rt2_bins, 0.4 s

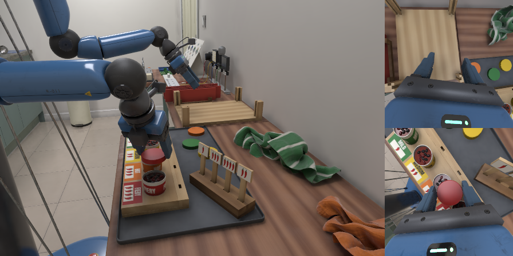R 369 -171 100, 20 41 -89, 90 -44 0, 61. L 568 254 161, 60 -16 -79, -26 -97 0, 67. Base. Camera 345 -754 400, 19 90 -39, 98 -21 -1

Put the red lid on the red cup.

0 124 88 124 128 128 115 95 128 128 128 128 128 128 72 128 128 128
